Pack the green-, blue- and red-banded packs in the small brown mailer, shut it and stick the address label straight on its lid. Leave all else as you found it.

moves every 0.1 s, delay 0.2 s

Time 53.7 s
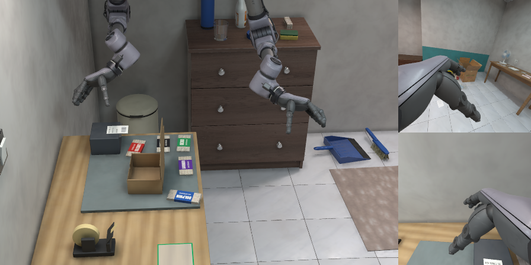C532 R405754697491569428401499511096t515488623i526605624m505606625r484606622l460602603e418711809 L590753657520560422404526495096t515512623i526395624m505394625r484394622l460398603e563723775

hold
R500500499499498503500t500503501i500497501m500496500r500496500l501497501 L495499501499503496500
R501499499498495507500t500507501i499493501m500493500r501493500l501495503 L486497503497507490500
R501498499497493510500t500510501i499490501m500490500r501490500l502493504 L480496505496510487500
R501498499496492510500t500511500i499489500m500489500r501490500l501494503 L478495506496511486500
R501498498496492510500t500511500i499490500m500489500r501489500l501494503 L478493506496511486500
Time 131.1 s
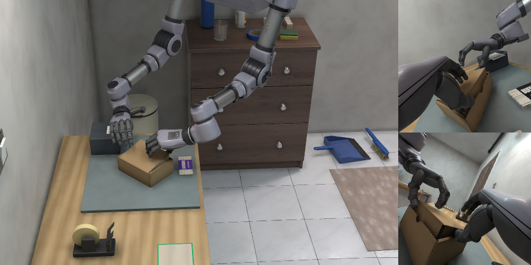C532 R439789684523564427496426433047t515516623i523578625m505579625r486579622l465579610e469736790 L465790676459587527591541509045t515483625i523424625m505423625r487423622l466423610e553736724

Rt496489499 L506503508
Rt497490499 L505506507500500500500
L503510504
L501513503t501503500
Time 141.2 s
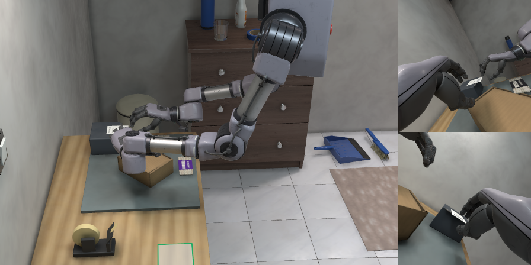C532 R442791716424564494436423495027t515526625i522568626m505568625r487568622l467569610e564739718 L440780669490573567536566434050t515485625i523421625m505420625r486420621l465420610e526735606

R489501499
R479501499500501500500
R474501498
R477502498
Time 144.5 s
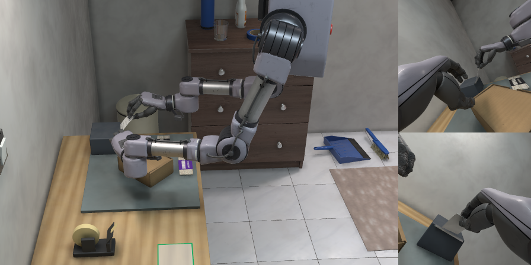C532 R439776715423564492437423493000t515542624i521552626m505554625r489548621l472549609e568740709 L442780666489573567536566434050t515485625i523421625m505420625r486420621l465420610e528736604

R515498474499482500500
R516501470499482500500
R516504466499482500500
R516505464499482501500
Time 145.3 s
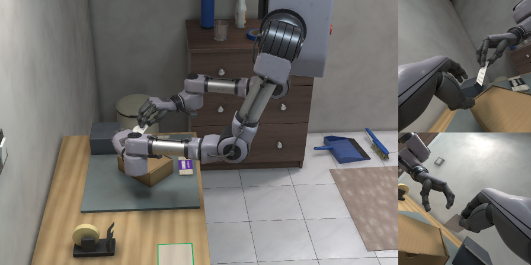C532 R453775689437562454448422465000t515542624i521552626m505554625r489548621l472549609e569740708 L441780666489573567536566434050t515485625i523421625m505420625r486420621l465420610e528736604

R500506470499486499500
R500503486499493499500
R501501497
hold
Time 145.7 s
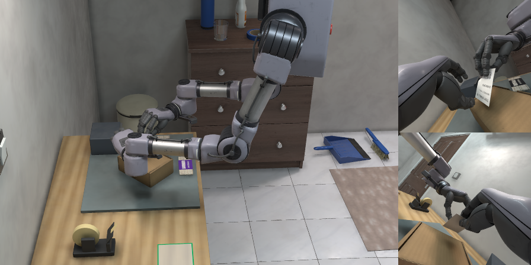C532 R455778674449562441457422456000t515542624i521552626m505554625r489548621l472549609e562739705 L441780666489573567536566434050t515485625i523421625m505420625r486420621l465420610e528736604

hold
hold
hold
L501500501
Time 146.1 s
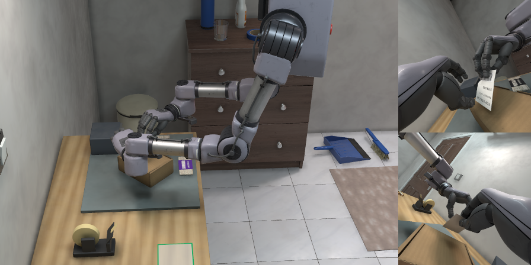C532 R455778674450562440457422455000t515542624i521552626m505554625r489548621l472549609e562739705 L441780666489573567536566434050t515485625i523421625m505420625r486420621l465420610e528736604

hold
hold
hold
R500512499499505498500
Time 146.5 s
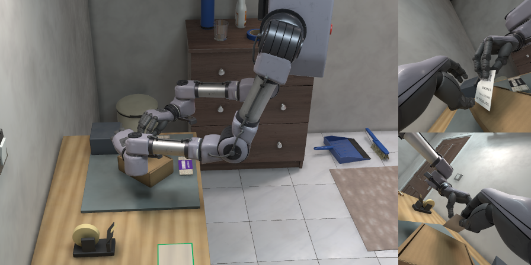C532 R455778674450562440457422455000t515542624i521552626m505554625r489548621l472549609e562739705 L442780667489573567536566434050t515485625i523421625m505420625r486420621l465420610e528736604

R500523499497509497500 L500501501
R502521501498507498500 L502505503
R503514504 L504509506
R504510506 L505510507
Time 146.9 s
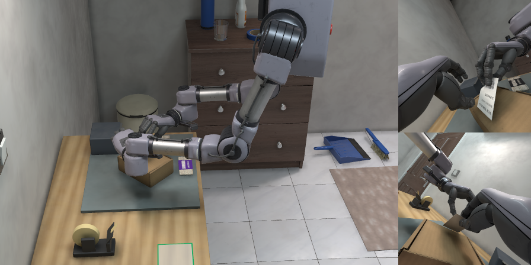C532 R455785674447562443451422462000t515542624i521552626m505554625r489548621l472549609e562739705 L442781667489573567536566434050t515485625i523421625m505420625r486420621l465420610e528736605

R504509505 L506511507
R504509504 L506511507
R503509504 L506511506
R502506503 L503509503
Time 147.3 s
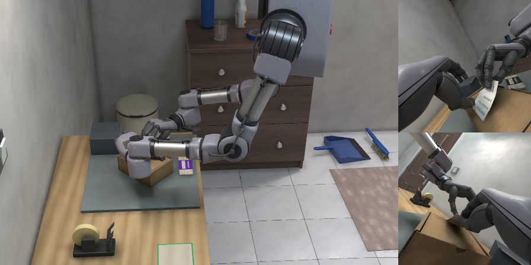C532 R456789676446562443450422462000t515542624i521552626m505554625r489548621l472549609e562739707 L444785670489573567536566434050t515485625i523421625m505420625r486420621l465420610e529736606

L501509501
L500508500
L500507500
L500505500
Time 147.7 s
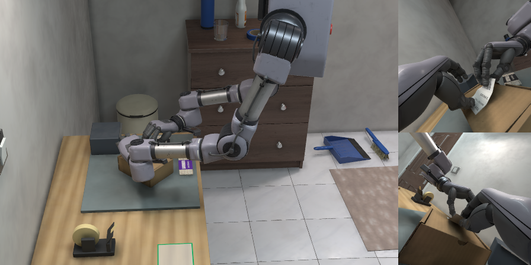C532 R457791677446562443450422461000t514542624i521552626m505554625r489548621l472549609e562739709 L445789671489573567536566434049t515484624i523421625m505420625r486420621l465420610e528735608

Rt503510497m500496498r500499500 Lt499504500
Lt499506500
Lt498507500
Rt502507497i500495498 Lt498508500
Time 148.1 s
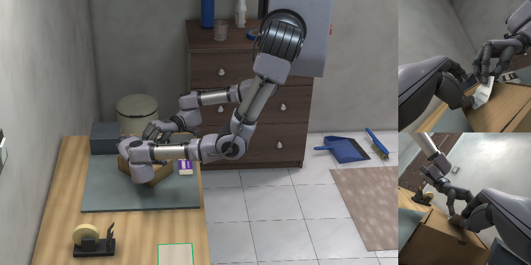C532 R457791677446562443450422461000t515542624i521552626m505554625r489548621l472549609e562739709 L445790671489573567536566434045t516481624i523421625m505420625r486420621l465420610e527735608

Rt500502499i500498499m500499499 Lt498509501
Rt500499500i500501500m500501500r500501500 Lt498510501
Rl500501500
Rt500499500i500501500m500501500r500502500l500502500 Lt497511500
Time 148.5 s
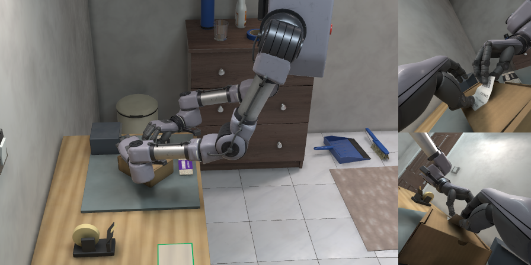C532 R457791677446562443450422461000t515541624i521552626m505555624r489547621l472549609e562739709 L445790671489573567536566434047t516482624i523421625m505420625r486420621l465420610e527735608

Rt500499500i500501500m500502500r500502500
Rt500497500i500503500m500503500r500504500l499504500 Lt497512500
Rt500492500i501508500m500507500r499507500l498509501
Rt500488500i501510500m500508501r499513501l497513501 Lt497513500
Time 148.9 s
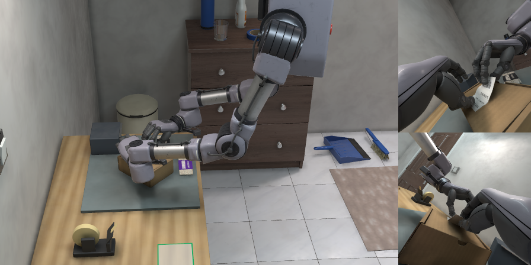C532 R457791677446562443450422461001t515539624i521554626m505557625r489550621l471551609e562739709 L445789671489573567536566434047t516483624i523421625m505420625r486420621l465420610e527735608

Rt501489500m500506501r499511500l498510500
Rt501492500i500504500m500502501r499508500 Lt496514500
Rl499503500
hold
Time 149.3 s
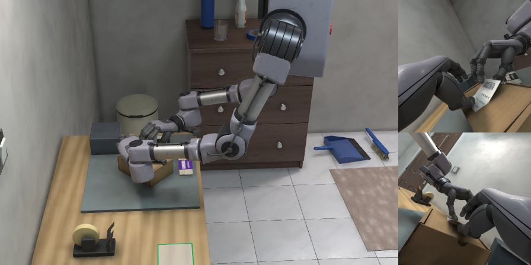C532 R457791677446562443451422461022t515527624i522564626m505564625r488562621l469563609e561739709 L445789671489573567536566434048t516483624i523421625m505420625r486420621l465420610e527735608

Rt501500500 L502504499t496514500
Lt495515500
Rt501502500
Rt501502500
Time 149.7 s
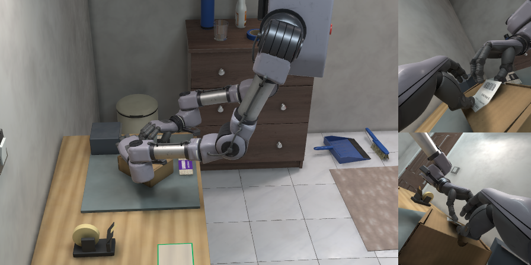C532 R457791677446562443451422461022t515526624i522564626m505564626r488564621l468565610e561739709 L445789671489573567536566434048t516484624i523421625m505420625r486420621l465420610e527735608

R502500501t501503500 Lt495516500
R505500504
R509501508t500502500
R511501511t500502500 Lt495517500
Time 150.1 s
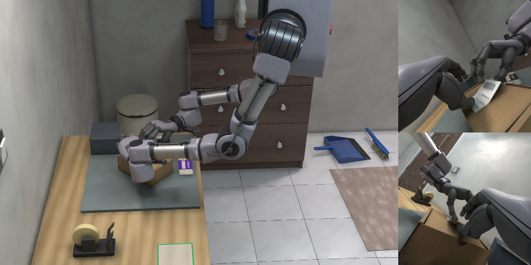C532 R457791678446562443451422461020t515528624i522564626m505564626r488564621l468565610e562739709 L445789671489573567536566434049t516484624i523421625m505420625r486420621l465420610e527735608

R511500513
R510500511 Lt495517499
R510499511 L502505499
R512494514 L503500500
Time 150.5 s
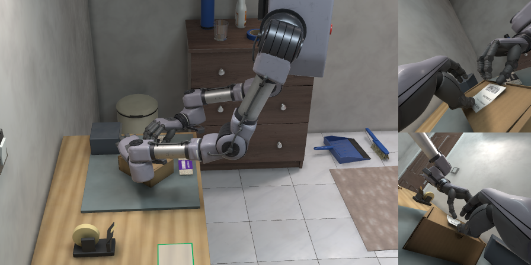C532 R461791682446562443450422461018t515531624i522564626m505564626r488564621l468565610e565739711 L445789671489573567536566434049t515484625i523421625m505420625r486420621l465420610e527735608

R515489517 L505495502t495518499
R517487518 L510497509t497515499
R517487518 L515502515t499510499
R510492511 L513509514t502505499
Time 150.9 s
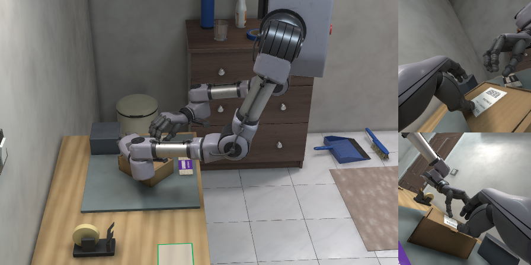C532 R467788689447563443450422461018t515531624i522564626m505564626r488564621l468565610e572740715 L446787672489573567536566434058t511494625i523421625m505420625r486420621l465420610e529736608

L509513508t504503500
R500500500 L506512502t504503500
L505509503t504505501
L506502505
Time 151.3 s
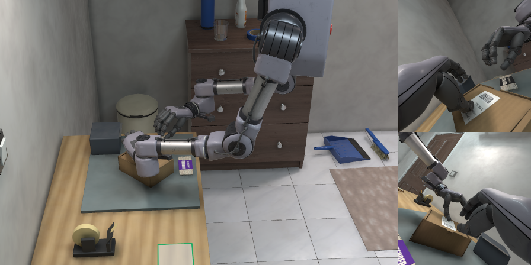C532 R470785692446562443450422461018t515531624i522564626m505564626r488564621l468565610e578740719 L449789676488574567536566434053t512488624i523421625m505420625r486420621l465420610e532737611

L507495506t504509501
L511496510
L512499514t502503500
L509506512t501500500
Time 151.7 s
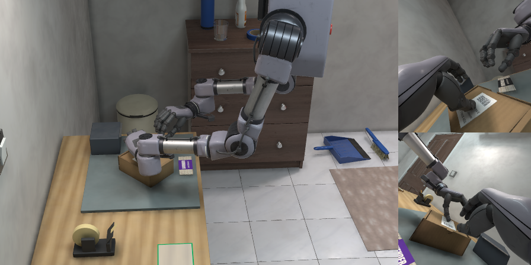C532 R470785693446562443450422461018t515531624i522564626m505564626r488564621l468565610e578740719 L452788679489574567536566434057t516493625i523421625m505420625r486420621l465420610e535737613

L506511506t500498500
L503509501t500499500
L502507501t499502500
Lt498504500
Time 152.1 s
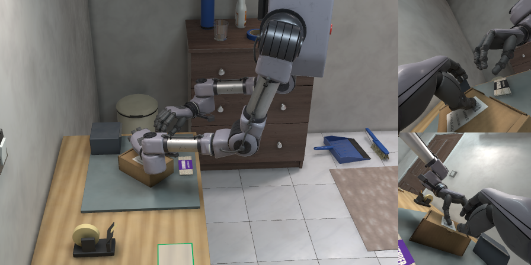C532 R470785693446562443450422461018t515531624i522564626m505564626r488564621l468565610e578740719 L454790682489573567536566434049t517485624i523421625m505420625r486420621l465420610e537737615

hold
Lt497507500
Lt497508500
Lt497509500
hold
Lt497509501
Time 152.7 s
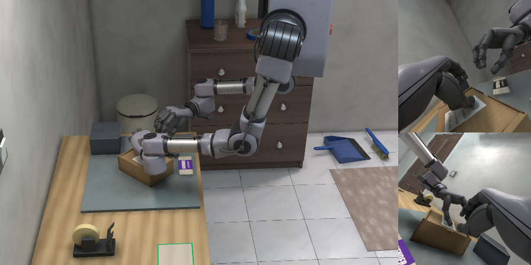C532 R470785693446562443450422461018t515531624i522564626m505564626r488564621l468565610e578740719 L454790682489573567537566434048t516483624i523421625m505420625r486420621l465420610e537737616

Lt496510501
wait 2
R508490509t500497500i500503500m500503500r500503500l499503500 L501487494t496514500i500497500m500497500r500497500l499497500
R516481517t500493500i501506500m500506500r499506500l499506500 L502472488t496519499i501493500m500494500r499494500l499494500
R520478519t500490500i501509500m500509500r499509500l498508500 L504468479t500512499i501490500m500491500r499491500l499494500
R519477519t500489500i501511500m500511500r499511500l498510500 L505471471t502506500i501489500m500489500r499489500l499494499
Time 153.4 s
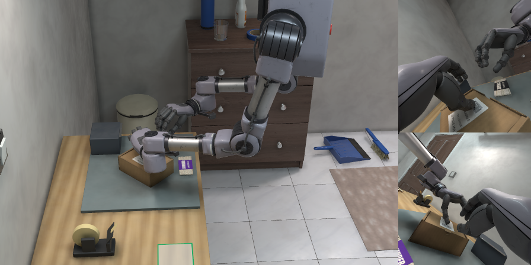C532 R472782695446562443450422461020t515530624i522565626m505565626r488565621l468566610e580740720 L454786681489573567537566434059t513493625i524420625m505419625r486419621l465418610e538738615

R518477518499500500500t500488500i501511500m500511500r499511500l498511500 L505473467t502504500i501489500m500489500r499489500l499493498
R517479517t500488500i501511500m500511500r499511500 L505475469t502505500i501491500m500489500r499490500l498491497
R510488511t500488500i501511500m500511500r499511500l498511500 L503485481t501504500i501493500r499493500
Rt500488500i501511500m500511500r499511500 Ll499495498
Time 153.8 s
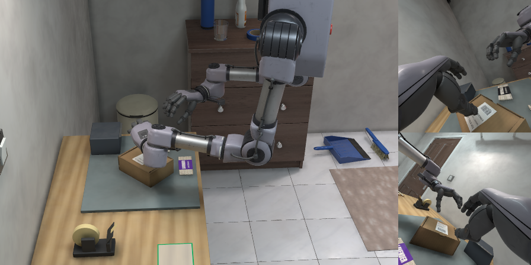C532 R481771705447562443450422462050t515515625i523579626m505579626r486580621l465580610e593736732 L457772667489573567536566434084t515503624i525404625m505405625r485404622l462408608e547740604

Rt500488500i501511500m500512500r499511500l498508499 Li500499500
Rt500488500i501511500m500512500r499511500l498509497
Rt500491500i501509500m500510500r499509500
Rl499507497
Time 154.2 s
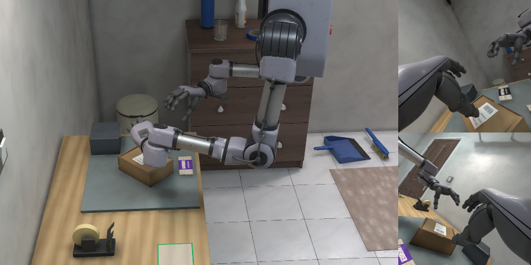C532 R482770706447562443450422462079t515500625i525593626m505594626r485593622l463590609e594736733 L457771665489573567536566434090t515506624i525401625m505401625r485401622l461403606e547740602

Rr500503500
hold
hold
hold
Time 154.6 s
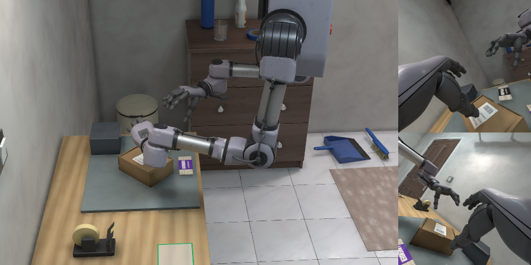C532 R482770706447562443450422462090t515495625i525599626m505600626r485599622l461597606e594736733 L457771665489573567536566434090t515506624i525401625m505401625r485401622l461403606e547740602

hold
hold
hold
hold
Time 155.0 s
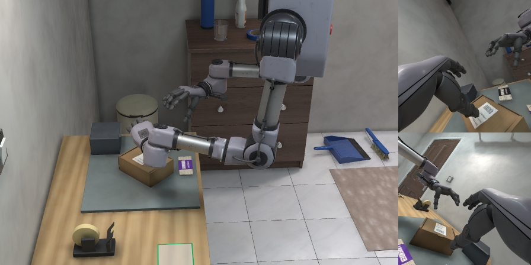C532 R482770706447562443450422462090t515495625i525599626m505600626r485599622l461597606e594736733 L457771665489573567536566434090t515506624i525401625m505401625r485401622l461403606e547740602

hold
hold
hold
hold
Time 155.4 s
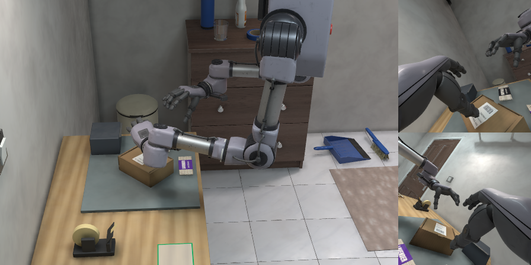C532 R482770706447562443450422462090t515495625i525599626m505600626r485599622l461597606e594736733 L457771665489573567536566434090t515506624i525401625m505401625r485401622l461403606e547740602

done
